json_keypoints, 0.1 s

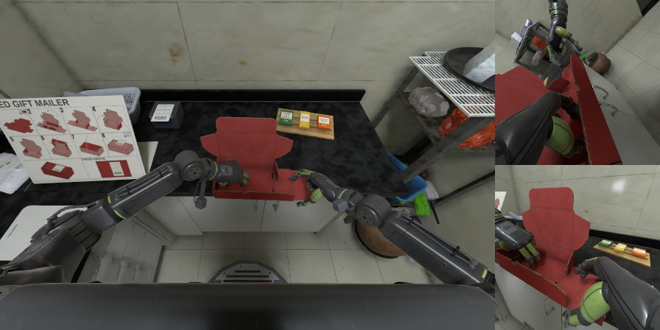R 384 -170 841, 10 60 -79, 96 14 23, 74, tips 15 3 125, 24 91 125, 6 91 125, -10 40 67, -22 39 60. L 428 50 813, 26 -1 -97, -14 99 -4, 42, tips 15 -18 125, 24 -75 125, 6 -75 125, -10 -40 66, -21 -39 59. Base. Head 0 55. Camera 89 -1 1413, 57 0 -82, 0 -100 0
{"right": {"points": [371.5, -242.7, 935.8, 339.0, -176.7, 830.1, 429.1, -163.9, 851.8], "thumb": [15.2, 2.8, 124.9], "index": [24.0, 91.2, 125.5], "middle": [6.4, 91.4, 125.3], "ring": [-10.1, 40.0, 66.5], "little": [-21.6, 39.1, 60.0]}, "left": {"points": [397.0, 50.7, 928.6, 423.5, 80.2, 811.2, 431.9, 19.1, 813.9], "thumb": [14.6, -18.4, 124.9], "index": [23.6, -74.9, 125.5], "middle": [6.4, -75.3, 125.3], "ring": [-9.8, -40.2, 66.0], "little": [-21.1, -39.1, 59.1]}, "base": [0.0, 0.0, 0.000], "head": [0.002, 0.960]}

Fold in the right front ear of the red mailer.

{"right": {"points": [344.1, -260.4, 937.2, 305.7, -197.3, 831.1, 396.2, -175.1, 855.2], "thumb": [15.1, 0.3, 124.0], "index": [24.0, 91.5, 125.4], "middle": [6.4, 91.8, 125.3], "ring": [-10.1, 40.0, 66.6], "little": [-21.4, 39.1, 60.1]}, "left": {"points": [397.0, 53.2, 917.0, 423.6, 73.4, 799.4, 429.8, 27.0, 802.1], "thumb": [18.0, -23.5, 124.7], "index": [23.6, -75.0, 125.5], "ring": [-9.8, -40.2, 65.6], "little": [-21.1, -39.1, 59.0]}, "base": [0.1, -0.1, 0.000]}
